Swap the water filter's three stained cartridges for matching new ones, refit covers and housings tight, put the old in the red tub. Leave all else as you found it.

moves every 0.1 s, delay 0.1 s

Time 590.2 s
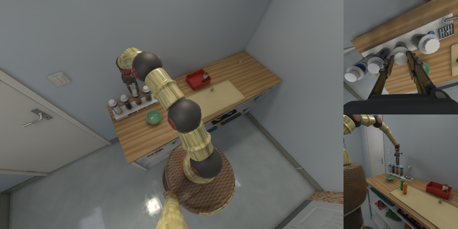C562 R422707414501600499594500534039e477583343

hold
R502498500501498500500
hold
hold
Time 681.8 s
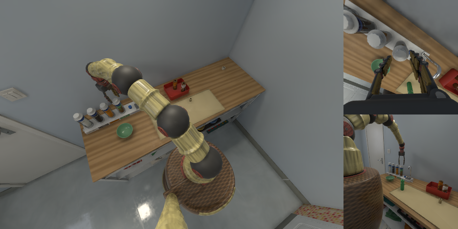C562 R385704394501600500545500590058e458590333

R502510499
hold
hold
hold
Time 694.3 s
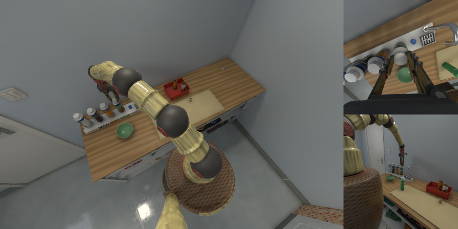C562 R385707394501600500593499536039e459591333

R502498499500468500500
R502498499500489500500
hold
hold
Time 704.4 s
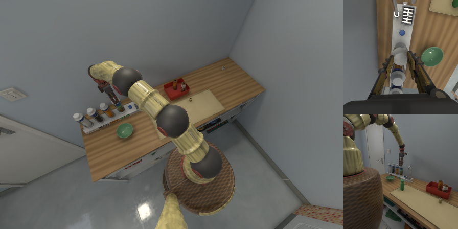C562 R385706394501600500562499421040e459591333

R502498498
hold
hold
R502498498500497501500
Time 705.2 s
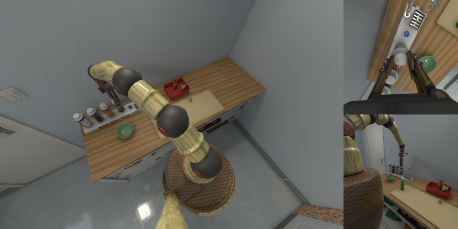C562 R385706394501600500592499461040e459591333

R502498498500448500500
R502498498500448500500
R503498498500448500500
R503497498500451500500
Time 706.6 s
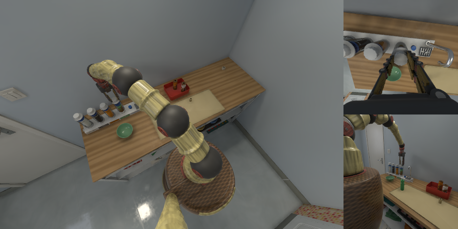C562 R385704394501600500579500561039e459590332

R502487499
R502477499
R502466499
R502455500
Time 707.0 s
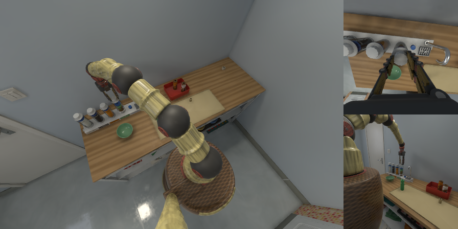C562 R386698394500600500579500561039e461585331

R502449499
R501447500
R501451499
R502460497
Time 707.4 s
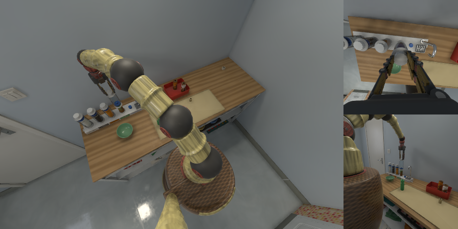C562 R385677394500600500579500561039e464576329

R502470492
R502482482500498500500
R501491472500496500500
R499504462500495500500
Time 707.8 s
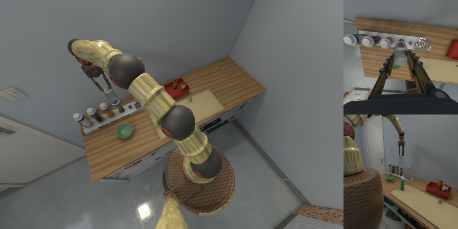C562 R385666389500600500578500562039e466569323

R495515457500495500500
R490526459500495500500
R485533465499494500500
R482539471499495500500
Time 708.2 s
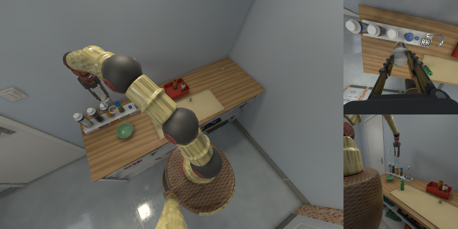C562 R381675372501600501573499568039e462569317

R481541475500495500500
R483543476500496501500
R485542476500496501500
R488542476500496501500
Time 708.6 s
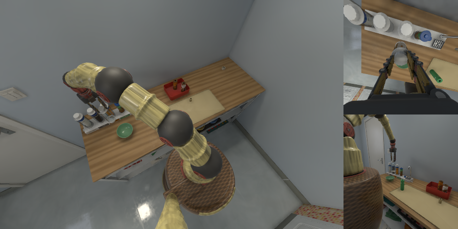C562 R373695361501600500568499573039e455578314

R490541479500497501500
R494537485500498501500
R498529491
R500519496500499501500
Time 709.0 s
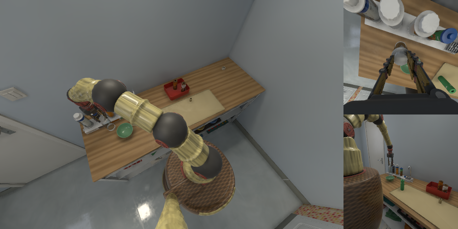C562 R369713354501600500565499576039e449587313

R502511498500499500520
R502504499500500500500
R502500499
hold
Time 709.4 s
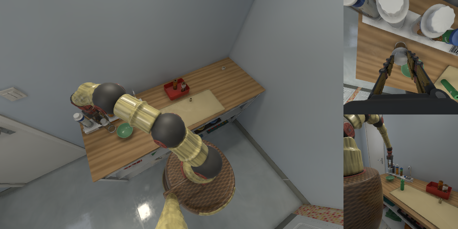C562 R368717353501600500564499577040e448590313

hold
hold
hold
hold
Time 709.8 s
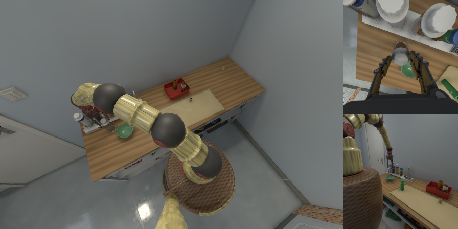C562 R369718353501600500564499577060e448590313

hold
hold
R502493500500500500506
R502487500
R502478500
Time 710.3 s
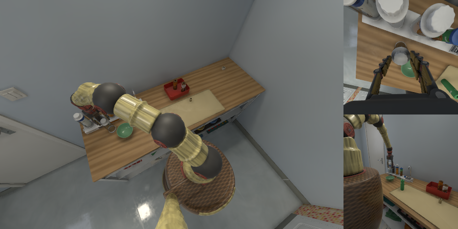C562 R369715353501600500564499577060e449588313

R503472502
R507469512500502500500
R514470523500504500500
R521476535500506500500
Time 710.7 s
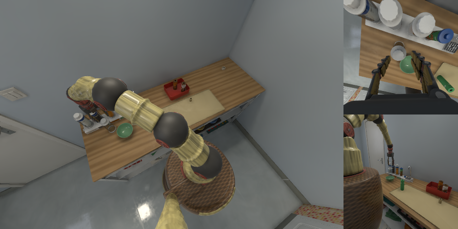C562 R371704358500600501566499575066e453582315

R526482544500508500500
R528491548500508500500
R526498548500508500500
R522507546500508500500
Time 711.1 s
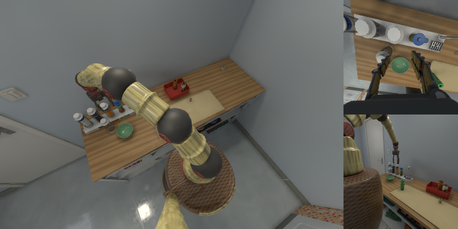C562 R382700378500600500575500566066e458581324

R516513544501507500500
R509520534501505500500
R503523522
R501526509501501500500
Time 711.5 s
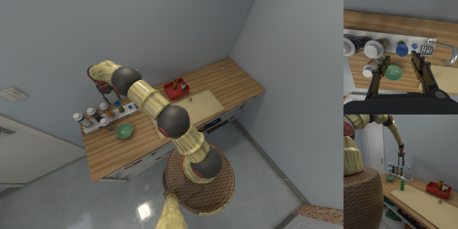C562 R385708393500600500580500560066e458592332

R501525502
R502519498
R502512499
R502505499
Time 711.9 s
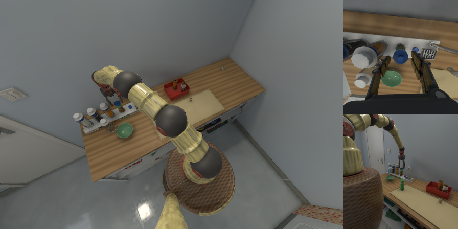C562 R385718394501600500580499560066e457597334

hold
hold
R501498499500500500460
R502498499500500500460
R502498499500500500460
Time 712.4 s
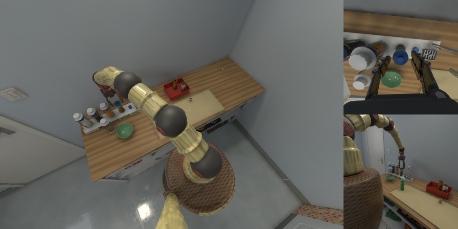C562 R385718394501600500580499560066e457598334

hold
hold
R502498499500500500460
R502498499500500500460
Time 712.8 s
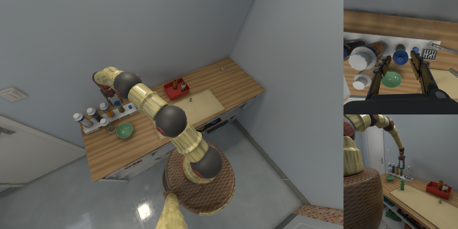C562 R385718394501600500580499560054e457598334

R501498500500500500460
R501498500500500500490
R502498499500500500490
R502498499500500501490
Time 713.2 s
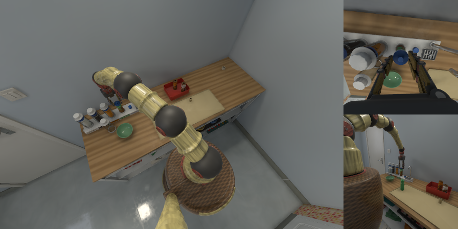C562 R385718394501600500580499560048e457598334

hold
R502498499500500500500
hold
hold
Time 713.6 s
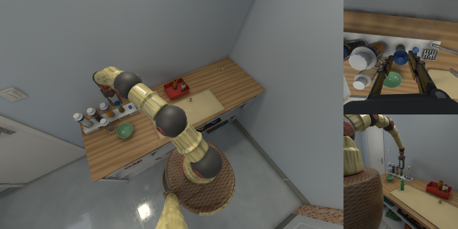C562 R385718394501600500580499560048e457598334

hold
hold
R502493499
R502487499
R504482498
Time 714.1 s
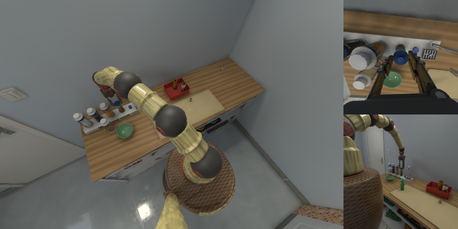C562 R385717394501600500580499560047e457596334

R508482496
R518485490
R529492483500501500500
R537504479
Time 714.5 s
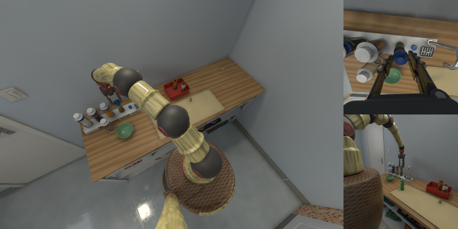C562 R391711391500600501580499560047e462586331

R540516477499501499500
R537530478499501499500
R531540481500501500500
R526546484500501500500
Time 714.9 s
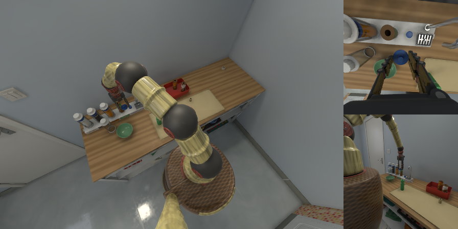C562 R405721382500600500581500558047e465583330

R523548487500501500500
R522548488500501500500
R520547490
R515541493501501500500
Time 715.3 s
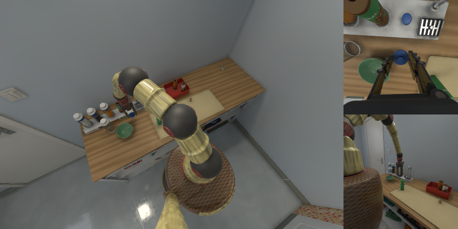C562 R415743376501600500582499557047e464593333

R509534496
R504523498
R502513499500500501516
R501504500
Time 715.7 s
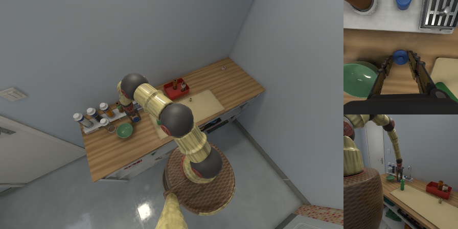C562 R418757375501600500582499557047e463601335

hold
hold
hold
hold
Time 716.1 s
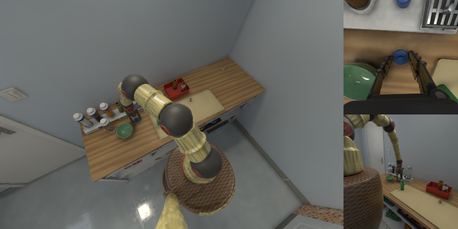C562 R418758375500600500582500557060e462602335

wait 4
R501498499
hold
hold
hold
R501494500
R501488500
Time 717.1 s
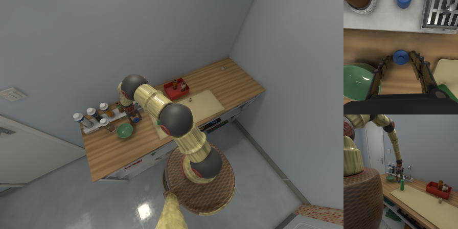C562 R418758375500600500582500557064e462601335

R501478500
R500470499
R494460503
R489455505
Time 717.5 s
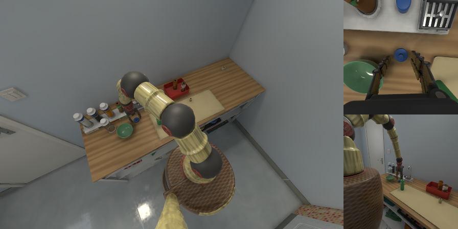C562 R418748375500600500582500557064e465592332

R484451508500499500500
R482451509
R481452510499499499500
R479454512
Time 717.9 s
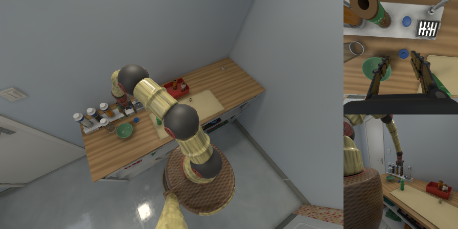C562 R410727379500600501582499557064e466582329

R474459516500499500500
R468465520
R465477522500498500500
R465488522
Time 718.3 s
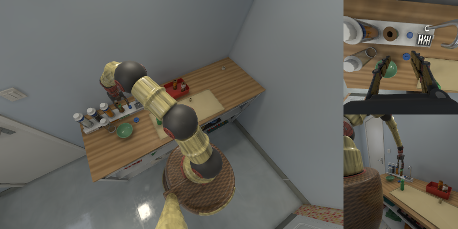C562 R397711387501600500581499559064e462584330

R472500518
R480508513
R491516507
R498521502
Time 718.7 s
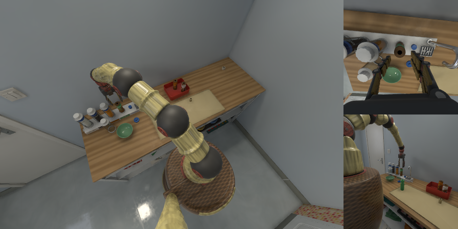C562 R386713394501600500580499560064e458595334

R502525499
R502526499
R502521499
R501513500
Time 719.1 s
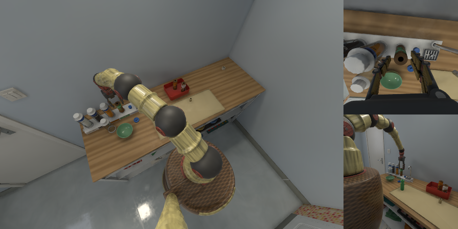C562 R385724394501600500580499560064e455603335

hold
R503499499
R503498498500500500460
R502498499500500500460
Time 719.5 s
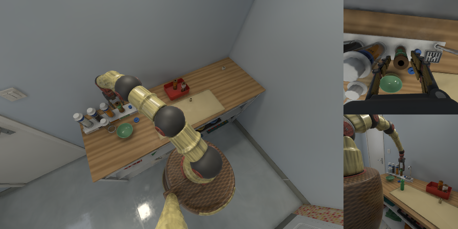C562 R385727394501600500580499560064e455603335

R501498499500500500460
hold
hold
R502498500500499501460
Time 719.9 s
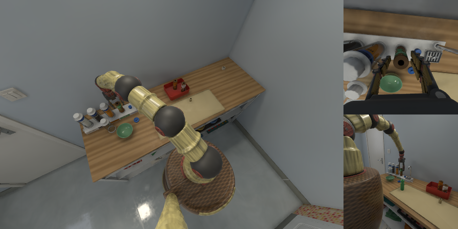C562 R385727394501600500580499560058e455604335

R502498500500500501460
R502498499500500500460
R501497499500500500460
hold
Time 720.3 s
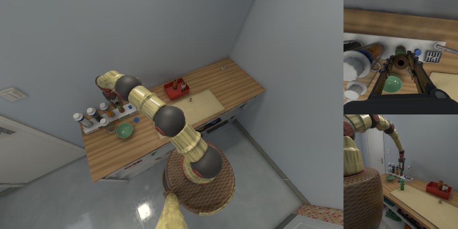C562 R385727394501600500580499560040e455603335

hold
hold
hold
R502498499
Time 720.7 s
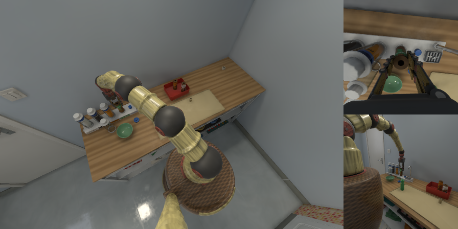C562 R385727394501600500580499560039e455603335

hold
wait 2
R502493499
R502487499
R502478500
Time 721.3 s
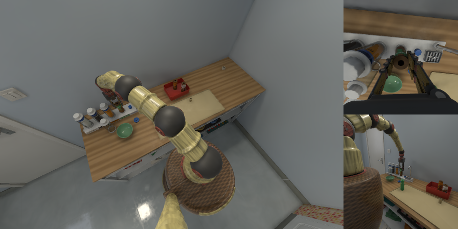C562 R385726394501600500580499560039e456602335

R504471499
R511469497
R522473494500501500500
R535477492500503500500
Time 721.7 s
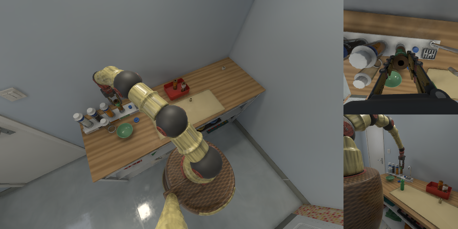C562 R388715393500600501580500560039e460591333

R547481491500504500500
R553486493499505499500
R555491496499505499500
R554497503499506499500
